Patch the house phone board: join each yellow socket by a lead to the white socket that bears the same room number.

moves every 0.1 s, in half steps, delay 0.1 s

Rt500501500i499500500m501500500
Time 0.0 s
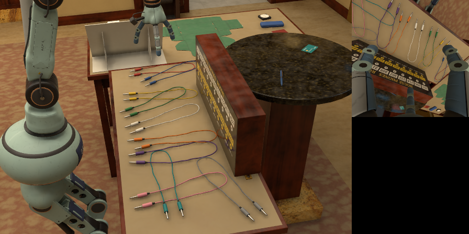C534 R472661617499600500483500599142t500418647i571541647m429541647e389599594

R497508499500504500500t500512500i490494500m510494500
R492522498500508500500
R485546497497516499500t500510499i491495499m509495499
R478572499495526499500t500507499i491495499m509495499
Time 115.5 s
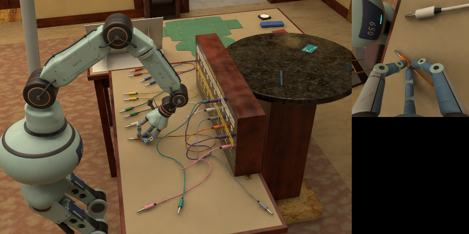C534 R453757596437578498578563502011t500484647i511503645m489504645e442637595

R496508500t500503499i485495492m515495492
Ri486497493
Rt500506498m514498493
Ri487498493
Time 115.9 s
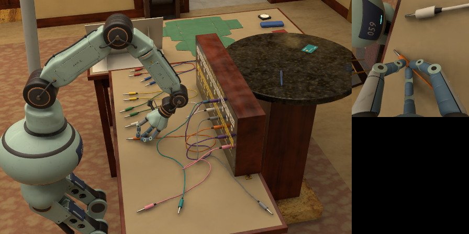C534 R453758596437577498577563502008t500481647i508501644m491501644e442638595

hold
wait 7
R500490500501498497500
R503470501501494497500
R506440503502484499500
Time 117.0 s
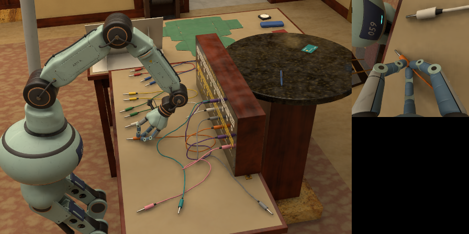C534 R453756596437578497578563503007t500484647i508501644m491501645e442637595

R509418507505470501500t500502499
R516412512512450505500
R522418515514434508500t500501500
R526436517513428511500
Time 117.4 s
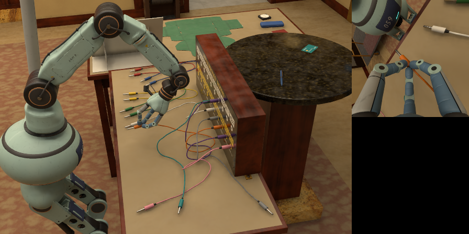C534 R455739597439577485572563529006t500484647i508501644m491502645e435628598

R526446517514424513500
R526456517513422514500
R526462517509420516500
R527466519506418518500
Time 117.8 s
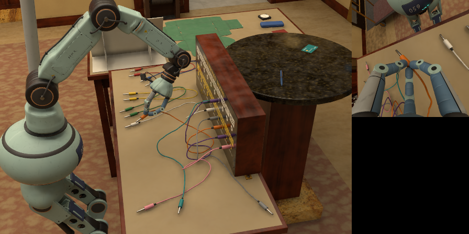C534 R461728600448575459537563568007t500484647i508501644m491502645e430625606

R527468519504420519500
R524470518502420520500
R523472516500420521500
R522474515497420518500
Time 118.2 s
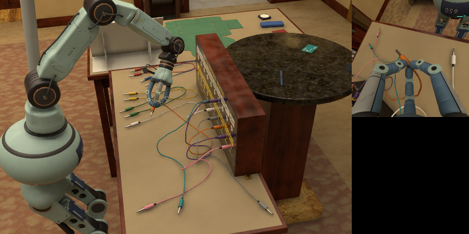C534 R468721603470571436482562577007t500484647i508501644m491502645e426623613

R523474516494420517500
R523474516491422517500
R527474514488420516500
R528474512485418514500
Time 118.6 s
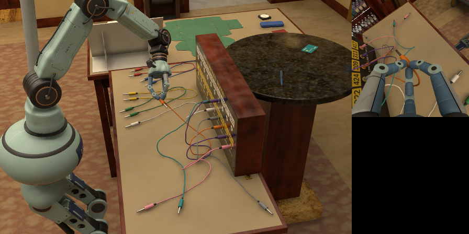C534 R474715606504566425435559548007t500484647i508501644m491502645e418618617

R528476512484420512500
R532480511484420509500
R539484507483420507500
R550488506481422504500
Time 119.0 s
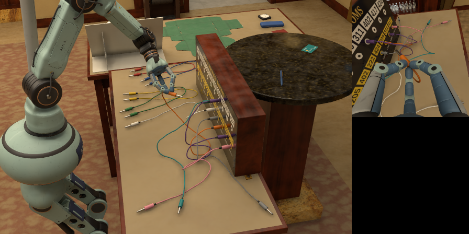C534 R482710609543559432416554495007t500484647i508501644m491502645e409611615

R561494501482424501500
R574508496486434499500
R581520492487450498500
R571524491493470500500
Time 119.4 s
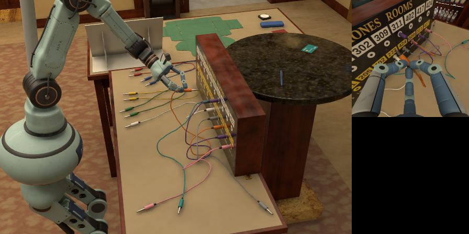C534 R497710610572553455431549448007t500484647i508501644m491502645e406608609

R555522491499486498500
R533514492501496497500
R516506495
R505502497
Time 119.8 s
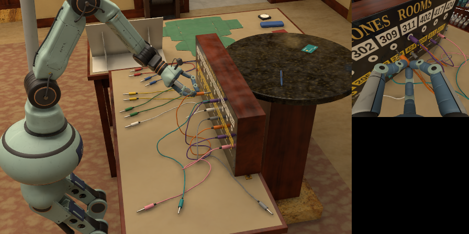C534 R507714608576551461437548440007t500484647i508501644m491502645e413612609

hold
hold
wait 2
R503500501501500497500
R505498501
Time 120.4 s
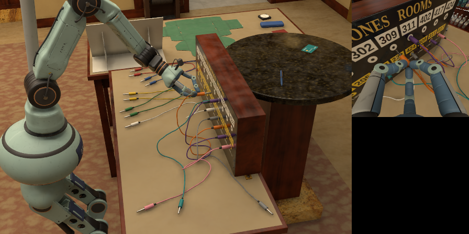C534 R508714608577551461437549440007t500484647i508501644m491502645e414612609

R507498500501502497500
R510500501
R515500503500500500500
R521500504
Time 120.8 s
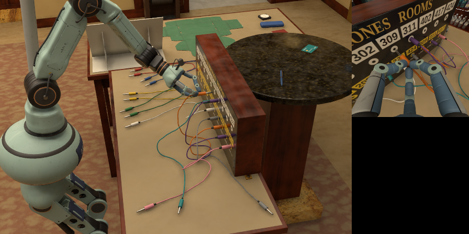C534 R509714608577550461437550440007t500484647i508501644m491502645e415613609

R524498505
R525498506
R525498506
R526496508
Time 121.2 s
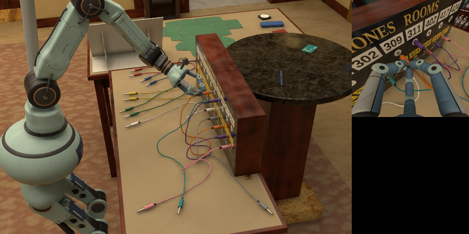C534 R514714609577550461437550440006t500484647i509502644m492502645e417614610

R527498507
R530498508
R526500505i487494492m514494492
R520500502
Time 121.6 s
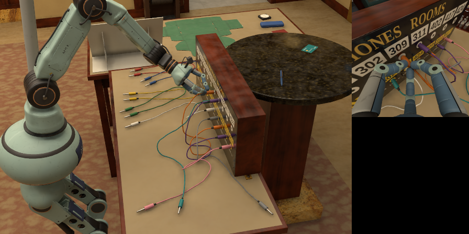C534 R518713611577551461437550440007t500485647i509504645m492504645e419616610

Ri486494492
hold
hold
R502500499t500499500i506503502m494502502
R492500498i507503502m493503502
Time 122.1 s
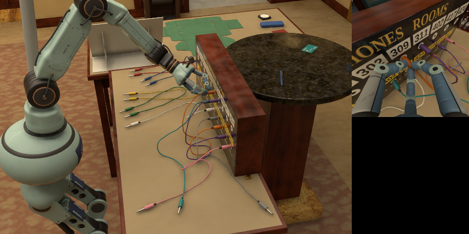C534 R519713611577551461437550441008t500485647i509505645m492506645e419616610

R492502498i508504502m492503502
R493500500i504502501m496502501
R484492505i500501500m500500499
R471484510503504501500i498499500
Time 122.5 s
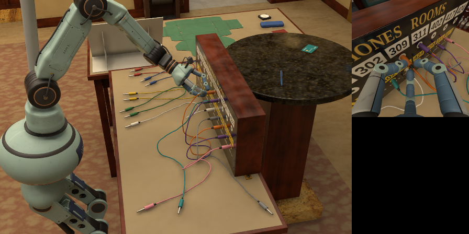C534 R518713610577550461437550440019t500484647i516509647m484508647e418616610

R448476514506512503500m502500500
R428470512513524506500
R421476495522540510500
R423488480529554513500
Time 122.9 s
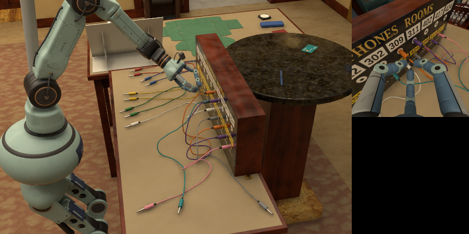C534 R507709613573554457431551449016t500484647i514508647m486508647e411611610

R434502467536562514500
R445512458539564512500
R451516452540564509500
R453518447542566505500
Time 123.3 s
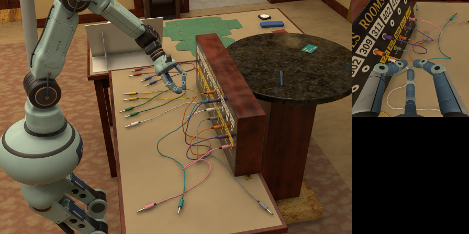C534 R492709606547571447415552495016t500484647i514508647m486508647e405607607

R454518446542564501500
R454518446542562496500
R454516448540558493500
R456512452536552490500
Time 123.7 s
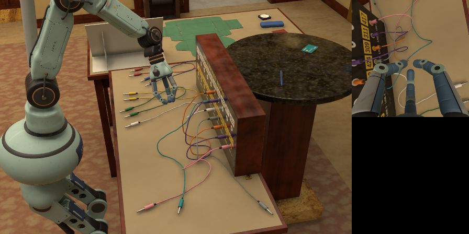C534 R481713595523587456426545549016t500484647i514508647m486508647e402604600

R466506462527540491500
R478500474518528492500
R486496485510516494500
R493496492504508500500
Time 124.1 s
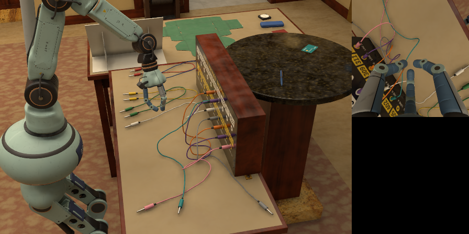C534 R473715587518593469449535578016t500484647i514508647m486508647e396601595

hold
R500498500500500500500
hold
R500500500
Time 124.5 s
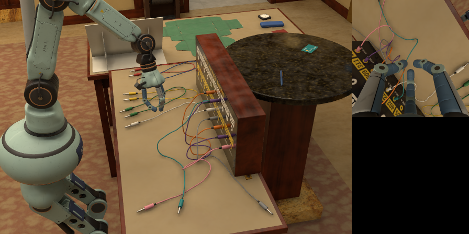C534 R473714586517594471452534581016t500484647i514508647m486508647e394601594

hold
hold
hold
hold
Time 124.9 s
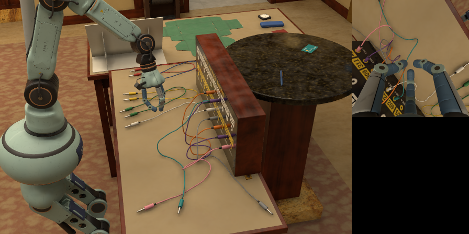C534 R473714586518594471452534581016t500484647i514508647m486508647e394601594

B500499500
B500496500
B501491500
B501486500
B502482500
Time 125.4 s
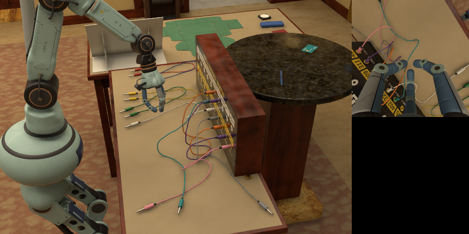C534 R473714584518594471452534581016t500484647i514508647m486508647e395601592

B502479501
B502475501
B502471500
B503468500
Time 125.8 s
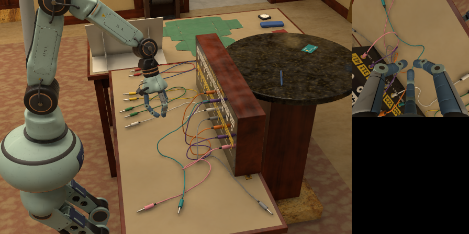C534 R476714575518594471452534580016t500484647i514508647m486508647e397601584

B503466500
B503465501
B503464501
B503463501
